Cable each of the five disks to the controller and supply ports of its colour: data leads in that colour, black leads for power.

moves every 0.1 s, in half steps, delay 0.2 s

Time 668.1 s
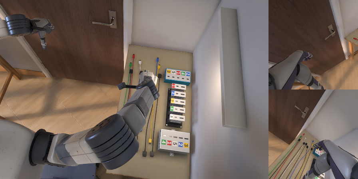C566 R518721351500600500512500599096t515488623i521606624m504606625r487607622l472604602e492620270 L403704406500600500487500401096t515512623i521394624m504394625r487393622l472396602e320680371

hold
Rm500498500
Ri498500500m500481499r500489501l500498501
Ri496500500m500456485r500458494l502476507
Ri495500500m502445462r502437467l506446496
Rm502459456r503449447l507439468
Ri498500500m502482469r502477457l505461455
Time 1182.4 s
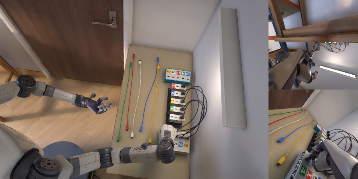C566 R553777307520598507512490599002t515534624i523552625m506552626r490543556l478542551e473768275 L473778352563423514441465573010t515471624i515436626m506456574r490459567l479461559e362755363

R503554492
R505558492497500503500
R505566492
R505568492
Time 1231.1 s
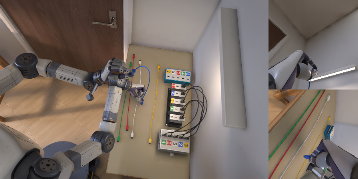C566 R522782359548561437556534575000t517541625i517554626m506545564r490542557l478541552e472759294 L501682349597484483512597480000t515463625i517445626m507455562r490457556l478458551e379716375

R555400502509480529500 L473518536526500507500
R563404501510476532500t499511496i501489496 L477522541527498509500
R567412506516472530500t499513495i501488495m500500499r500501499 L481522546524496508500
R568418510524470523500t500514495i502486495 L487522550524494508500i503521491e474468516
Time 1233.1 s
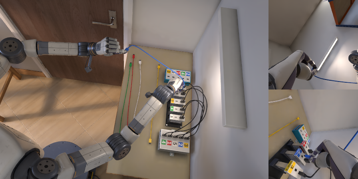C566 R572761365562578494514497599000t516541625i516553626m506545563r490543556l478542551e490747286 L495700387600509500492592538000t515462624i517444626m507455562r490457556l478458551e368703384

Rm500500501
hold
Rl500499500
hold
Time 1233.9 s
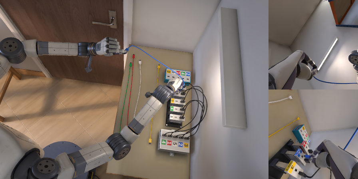C566 R572761365562578493514498599000t516541625i516553626m506545564r490543556l478541551e490746286 L495701387600509500492592538000t517462624i517444626m507455562r490457556l478458551e368703384

R499504498
R500504500 Lt502478491
R500504500
R500504500
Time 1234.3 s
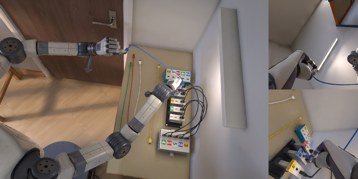C566 R571762365561578490514502599000t516541625i516553626m506545564r490543556l478541551e490746287 L495701387600509500492592537000t517462624i517444626m507455562r490457556l478458551e368703384

R500506500
R500508500
R500510500
R501510497
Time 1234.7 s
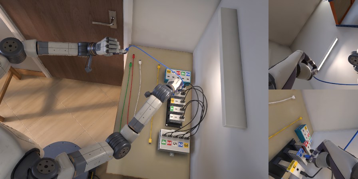C566 R571763365561578490514501599000t516541625i516553626m506545564r490543556l478541551e490746286 L495701387600509500492592538000t516462624i517444626m507455562r490457556l478458551e368703384

hold
R502508499m500500501r500499501l501500501
Rm500500502r500499502l501500502
Rm500499502r500499503l501499502
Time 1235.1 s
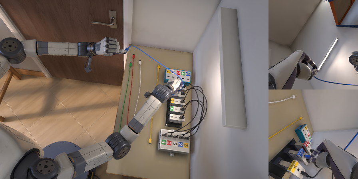C566 R571763365562578490514501599000t516541625i516553626m506545564r490543556l478541551e490746286 L495700387600509500492592538000t516462624i517444626m507455562r490457556l478458551e368703384

Rm500499502l500499502
Rm500499502r500499502
Rm500500502l500500501
hold
Rm500500501r500500501l501500501
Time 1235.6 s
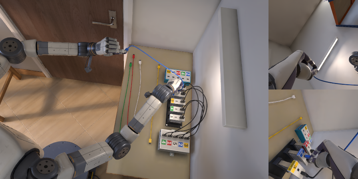C566 R571763365562578490514501599000t516541625i516553626m506544568r490541560l478540554e490746286 L495700386600509500492592538000t516462624i517444626m507455562r490457556l478458551e368703384

hold
R499512498
R499518496
R500522496
R501524497
R503526497
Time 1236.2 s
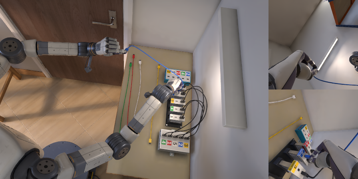C566 R571764365562578490514501599000t516541625i516553626m506544568r490541561l479540555e490747286 L495700386600509500492592538000t516462624i517444626m507455562r490457556l478458551e368703384

R503528497
hold
Rt500509497
hold
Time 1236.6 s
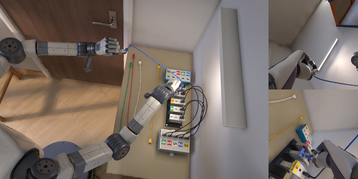C566 R571765365562578491514500599000t516542625i516553626m506544568r490541561l479540555e490748285 L494700386600508500492592538000t516462624i517444626m507455562r490457556l478458551e368703384

Lt502478491i504524489
hold
hold
R502510499498500501500
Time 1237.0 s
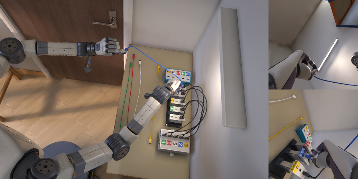C566 R571765365562578491514500599000t516542625i516553626m506544568r490541561l479540555e490748285 L494700386600508500492592538000t516462624i516444626m507455562r490457556l478458551e368703384

R501496502500500500500 Lt501480492i504522490
Lt501481492i504521490
R501500502m500500501 Lt501481493i504521491
Rt500504498i501496498m500500502r500500501l500500501 Lt501482493i503520491
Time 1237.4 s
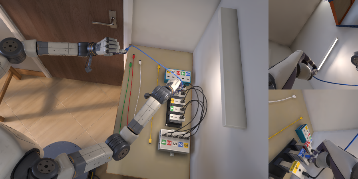C566 R571765365562578491514500599000t516542625i516553626m506544568r490541561l479540555e490748285 L495701387600509500492592537000t516462624i517444626m507455562r490457556l478458551e368703384

R500502500t499494499i499505499m500500504r500500502l500499502 Li503519492
Rt499488500i499511500m500500505l500498503
Rt499487500i498512500m500500502r500500502l500499503
Rt500491500i499510500m500500502r500500502
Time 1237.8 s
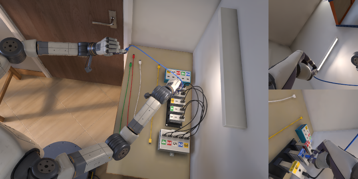C566 R571765365562578491514500599000t515537624i516557625m506543572r490541563l479539557e490748285 L495700387600509500492592538000t515463624i516444626m507455562r490457556l478458551e368703384

Rt500497500i499504500r500500502l501500502
Ri500501500l501500502
R497498499i500499500r500499501
R484494498r500499501l500501501 Lt501483494
R464488497
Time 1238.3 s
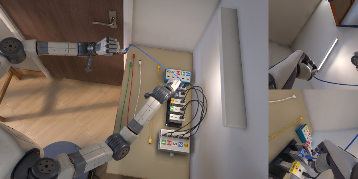C566 R571765365562578491514500599011t515529624i515566625m506543574r490541565l479539560e489748285 L495700387600509500492592538000t515462624i516444626m507455562r490457556l478458551e368703384

R442478495
R425470489 L500502500502500499500
R410462477l500500499 L501510502507498502500
R400454470 L502524506512496504500
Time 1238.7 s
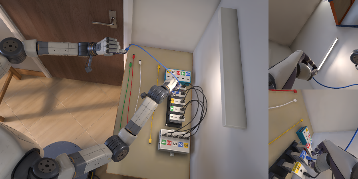C566 R563762364563578491514500599011t515529624i515565625m506543574r490540566l479539561e487753282 L495701387600509500492592538000t515463625i516445626m507455562r490457556l478458551e368703384

R397444478499494509500 L504544511523492504500
R400438498498486516500t500496500i500504500 L508566514532490505500
R414438527497476525500 L510584515543488507500e517514489
R429442554497472531500t500496500 L513590516552486508500
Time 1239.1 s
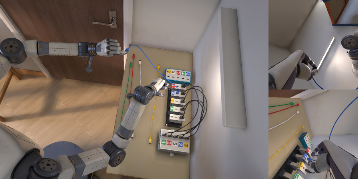C566 R543752360561579493511500599011t515529625i515565625m506543574r490540566l479539560e484757280 L496707388599510505489587548000t515463625i516445626m507455562r490457556l478458551e369705383

R436442568496470534500e500442584 L513590516557484508500
R436440572493468533500e495434588 L513588512558484505500
R435438570493468533500 L512580508557486504500
R432436567493468531500 L511578502559488503500
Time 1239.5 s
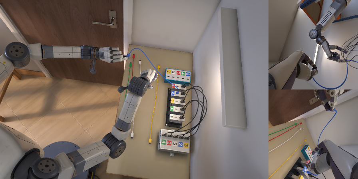C566 R528740371544590501492502600017t515524625i515569625m506543574r490540566l479539560e484747294 L498725392598510519479564574000t515463625i516445626m507455562r490457556l478458551e373709380

R432440563492470529500 L510566498559490503500
R433446560491470527500 L510560494558492501500
R442470555492474524500e493434542 L510544494551494499500
R452496547495478521500e502452523 L509536490544494498500
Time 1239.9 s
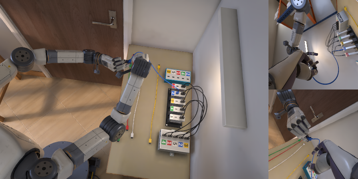C566 R514728384524597503470504595017t515524625i515569625m506543574r490540566l479539560e482731309 L500739393596501529472529591000t515463625i516445626m507455562r490457556l478458551e376714377

R475522529497488514500e509482501 L507522491533496498500
R492532514e508504493 L505514492523498499500e497516499
R501524502501498502500 L503506497513500499500
L500502500504500500500
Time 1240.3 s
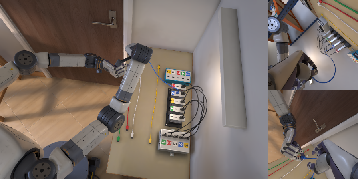C566 R505728393511599502457503590017t515524625i515569625m506543574r490540566l479539560e483725311 L502745391595490531469503595000t515463625i516445626m507455562r490457556l478458551e377717376

R500502500
hold
hold
hold
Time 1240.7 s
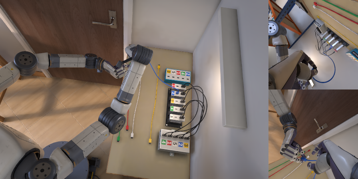C566 R505731393511599503457502590017t515524625i515569625m506543574r490540566l479539560e483726311 L502745391595489530469499595000t515463625i516445626m507455562r490457556l478458551e377718376

R499508498504504499500
R499518496507510495500
R498530494509512495500
R499536496510510494500t500507500i500496500
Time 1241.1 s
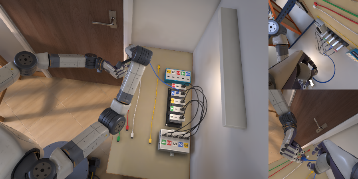C566 R505732392512599504459501591017t515524625i515569625m506543574r490540566l479539560e483729309 L502745391595489530469499595000t515463625i516445626m507455562r490457556l478458551e377718376

R502534499507508497500
R503526501504504499500i500496500
R503514501t500501500i499500500
Rt500505499i500495499m500500499r500500499l500500499
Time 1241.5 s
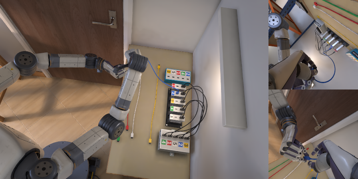C566 R505739392515598508465497594009t515530625i515566625m506543574r490540566l479539560e482737306 L502745391595489530469499595000t515463625i516445626m507455562r490457556l478458551e377718376

Rt500501500i500497500m499500500r499500500l500499500
Rt501505499i501496499m500500499l500500499
Rt500503500i500498500m500500501r500500501l500500501
Rt500504500i500497500
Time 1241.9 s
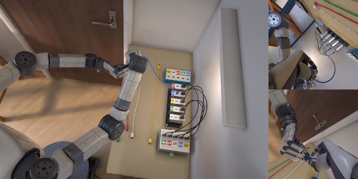C566 R505739392515598509465497593005t515533624i516562625m506543574r490540566l479539559e482737306 L502745391595489530469499595000t515463625i516445626m507455562r490457556l478458551e377718376

Ri500498501
Rt500503500i500497500
Rt500504500i501496500l500500499
Rt500504500i501496500
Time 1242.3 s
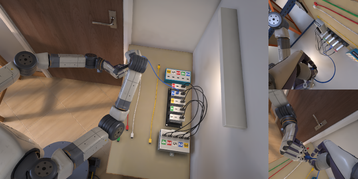C566 R506739392515598508465497593000t515537624i516559625m506543574r490540566l478539560e482737306 L502745391595489531469499595000t515463625i516445626m507455562r490457556l478458551e377718376

Rt500499500i500496500
Ri500496500
Rt500506498i500496498m500500499r500500499
Rt501510497i501494497m500500497r500500497l501500498
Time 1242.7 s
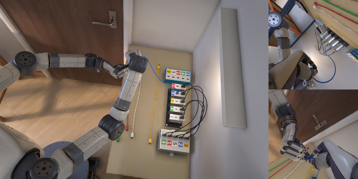C566 R506739392515598509465497593000t515537625i516555626m506543574r490540566l478539559e482737306 L502745391595489531469500595000t515463625i516445626m507455562r490457556l478458551e377718376

Ri501495498
Rm500500497r500500497l501500497
Rm500500497r500500497
Rm500500497r500500497l500500498
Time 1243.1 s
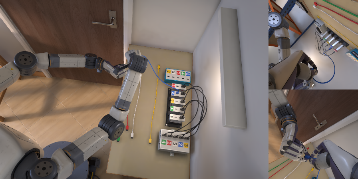C566 R506739392515598509465497593000t515539624i516554625m506543571r490540563l479539557e482737306 L502745391595489531469500595000t515463625i516445626m507455562r490457556l478458551e377718376

Ri501495498m500500497r500500497l500500498
Rm500500497r500500497l500501498
Rm500500497l501501498
Rm500500497r500501498l500501498
Rt500508498
Rm500501498l500501499
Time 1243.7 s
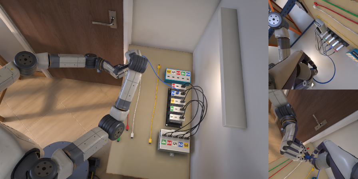C566 R506739392515598509465497593000t515539624i517554625m506544566r490540559l479540553e482737306 L502745391595489531469500595000t515463625i516445626m507455562r490457556l478458551e377718376

R500500500r499501499l500501499
R500498500
Rr500501499
Rr500502499 Lt500491497i501509497
Lt501500500i500501500
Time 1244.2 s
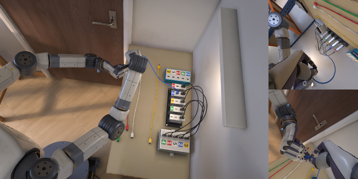C566 R506739392515598508465497593000t516540624i517554625m507545564r490541557l478542552e482737306 L502745391595489531469500595000t515463625i516445626m507455562r490457556l478458551e377718376

Lt500502500i500498500
Lt500504500i500496500
Lt499508499i499491499m500500502r500501502l500501501
Lt500508499m500503504r501503503l500500503
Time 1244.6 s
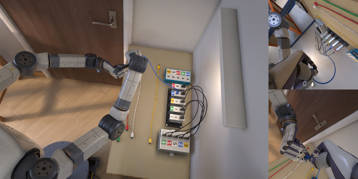C566 R506739392515598508465497593000t516541624i517554625m507545564r490543556l478542552e482737306 L502745391595489530469500595001t516465625i516443626m507455562r490457556l478458551e377718376

L500500500t500504500i499495500m500500505r500502506l500501503
Lm500502505r500501504l501502506
Lm500500507
Lt500499500r500500502l500500503
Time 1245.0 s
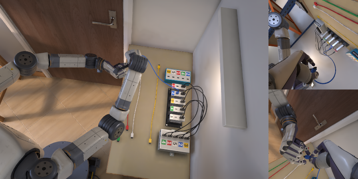C566 R506739392515598508465497593000t516541624i517554625m507545564r490543556l478542552e482737306 L502745391595489530469499595012t515472624i515434626m507456567r490460560l478459554e377718376

Lm500499504r500500502l500500502
Lr500500502
Lr500500502
Lm499500501r500500502
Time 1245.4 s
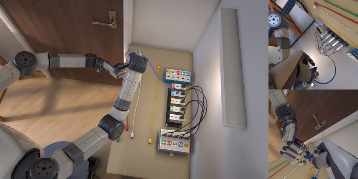C566 R506739392515598508465497593000t516541624i517554625m507545564r490543556l478542552e482737306 L502745391595489530469499595011t515471624i515435626m507457573r490460564l478461559e377718376

Lr500500502
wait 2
R517490504501502497500 L493500498
R535484508500504496500 L485500495
R560496511501510491500 L477502492
R578518513502516489500 L473504491
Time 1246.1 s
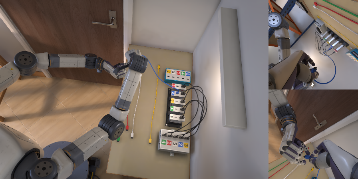C566 R508738393516598509465497594000t516541624i517554625m507545564r490543556l478542552e483734306 L501745390595489530469499595011t515471624i515435626m506457574r490460566l478461559e375718377

R597542512504522483500t500507497i501494498 L465504488
R608558512505526479500t500509496i501492497m500500499 L461504487
R615566509506528476500t501511496i502490497 L458506486
R616564506508528476500t501513495i502489496l500500499 L458506486
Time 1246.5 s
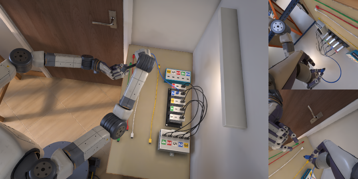C566 R524742395526596507476499597000t516541624i517554625m507545564r490543556l478542552e486732305 L495746388595489531469499595011t515471624i515435626m506457574r490460566l478461559e367718382

R615558504511526474500t501514495i502489496r500500499 L458504486
R613554503511524474500t501515494i502488494 L460504485
R599544500510520477500 L465504488
R584534500510516481500 L472504489
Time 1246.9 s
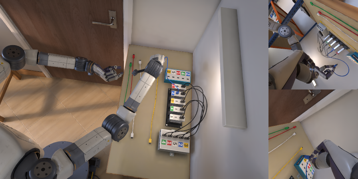C566 R548755396542591506494496600000t516542623i517552624m507545563r490543556l478542551e488730304 L487747386595489531469499595011t515471624i515435626m506457574r490460566l478461559e357719386

R562524499509512486500t499498501i499503501m500499511r500497510l501497509 L480502493
R541514501506510489500t500505499i500496499m500499510r500498509l501498508 L485502495
R522508500t500511496i501490496m500500504r500499504l501499504
Rt501510496i501490496m500500497r500500497l501501498
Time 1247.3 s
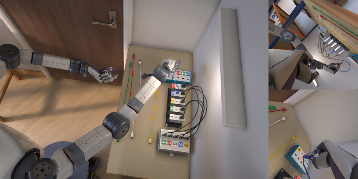C566 R564761395552585506504490599000t516542624i517554625m507543569r490541561l479539555e488726306 L481748384595489531469499595011t515471624i515435626m506457574r490460566l478461559e352720387

R500500500502500499500t500505498i500495498m500500497r500500497
Rm500500497r500500497l500500498 L500500500
Rm500500497r500500497l500500498
Rm500500497l500500498
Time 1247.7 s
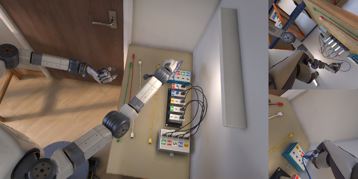C566 R566761395554584506506489599000t515542624i517553624m507544569r490541561l479540555e488726306 L481748384595489531469500595011t515471624i515435626m506457574r490460566l478461559e352720387

Rm500500497r500501498l500501498
hold
Rm500501498l500501499
R502500499r500501499l500501499
R504500499 B500500501
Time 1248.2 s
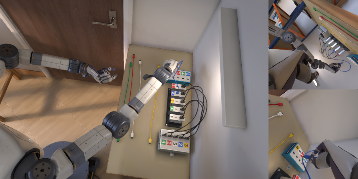C566 R566761395554584506506489599000t515542624i517553624m507544564r490541558l478541552e488726306 L481748384595489531469500595011t515471624i515435626m506457574r490460566l478461559e352720387

R504500494 B500500502
R505500490500502500500 B500499504
R509502484 B500499505
R512500480500504500500 B501499507
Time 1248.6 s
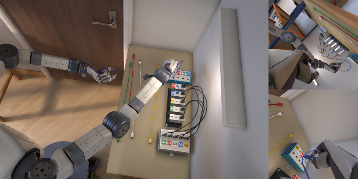C566 R566761395554584506506489599000t515542624i517553624m507545564r490542557l478541552e489726306 L480748384594489531469500595011t515471624i515435626m506457574r490460566l478461559e351720387

R514502475 B501499509
R514500475500504500500 B500498510
R517498467500506500500 B500498511
R520500462500506500500 B501498513
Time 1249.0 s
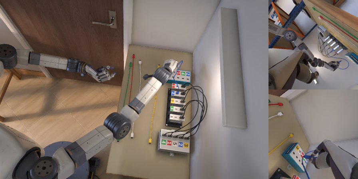C566 R566761396554584506505489599000t515542624i517553624m507545564r490542557l478541552e490729305 L478748387594489533466500594011t515471624i515435626m506457574r490460566l478461559e349720386

R523500459500506500500 B501498515
R525502458500506500500 B501497516
R525500454500506500500 B501497517
R530500450500508500500 B501497518
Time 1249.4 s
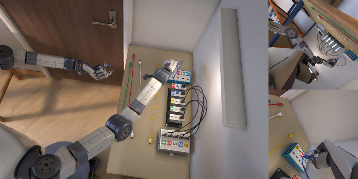C566 R565761396554584506505489599000t515542624i517553624m507545564r490542557l478541552e492734304 L473748391592489537462500593011t515471624i515435626m506457574r490460566l478461559e344720385

R529500448500508500500 B501497519
R530500445500508500500 B501496520
R531502443498510501500 B501496521
R534500439498510501500 B501497521
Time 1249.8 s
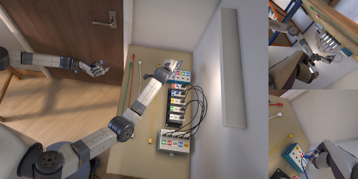C566 R565761396554584507505489599000t515542624i517553624m507545564r490542557l478541552e494738304 L467748397590489543457500590011t515471624i515435626m506457574r490460566l478461559e339720383

R536500439500510500500 B501497522
R534500438500510500500 B501496523
R536500437500510500500 B501495524
R539500434500510500500 B501495524
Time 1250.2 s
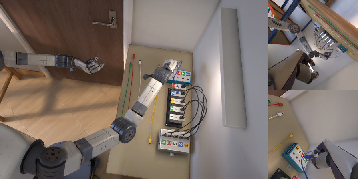C566 R565761396554584506505489599000t515542624i517553624m507545564r490542557l478541552e496741303 L460748403587489548451500587011t515471624i515435626m506457574r490460566l478461559e333720381

R538502432500510500500 B501496525
R539500434500510500500 B501496525
R537498434500510500500 B500496525
R537498434500510500500 B500496524
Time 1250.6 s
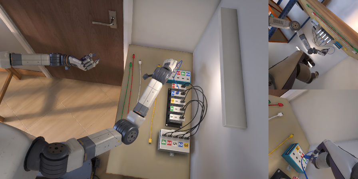C566 R565761397554584506505489599000t515542624i517553624m507545564r490542557l478541552e499744302 L451748408583489555445500583011t515471624i515435626m506457574r490460566l478461559e326720377

R538500432500510500500 B501496524
R539502435500512500500 B501495524
R538502438500512500500 B500495524
R536500439500510500500 B500496524
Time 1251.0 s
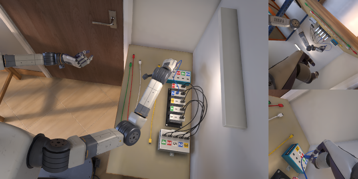C566 R565761397554584507505489599000t515542624i517553624m507545564r490542557l478541552e502746301 L442748413579489561439500579011t515471624i515435626m506457574r490460566l478461559e320720373

R536498437500510500500 B500496524
R534500439498510501500 B500496523
R533500442498508501500 B500496522
R535500446500508500500 B500496521
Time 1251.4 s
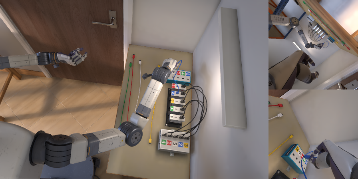C566 R564761397554584506505489599000t515542624i517553624m507545564r490542557l478541552e505747301 L433748417574489566433500575011t515471624i515435626m506457574r490460566l478461559e314720368

R533500446500508500500 B500496520
R530500450500508500500 B500497519
R529500452500508500500 B499497518
R526500458500508500500 B499497517
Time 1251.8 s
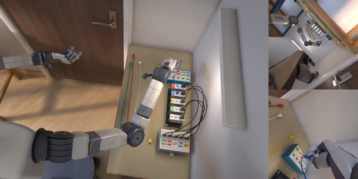C566 R565761397554584507504489599000t515542624i517553624m507545564r490542557l478541552e507747300 L426748420570489571429500570011t515471624i515435626m506457574r490460566l478461559e309720364

R525498458500508500500 B500497516
R524500463500506500500 B500498515
R521502466500506500500 B500498513
R518500469 B500498512
